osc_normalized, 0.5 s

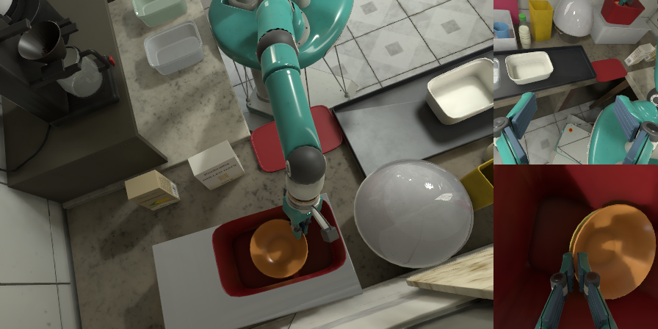R 386 -765 251, 8 -39 -92, -50 -81 30, 5. L 415 75 438, 18 -82 -55, -90 -36 25, 96. Camera 456 -855 1068, -29 21 -93, 88 44 -18

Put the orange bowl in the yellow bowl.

[0.001, -0.001, -0.010, 0.000, 0.000, 0.000, 0.53, 0.000, 0.000, 0.000, 0.000, 0.000, 0.000, -1.00]
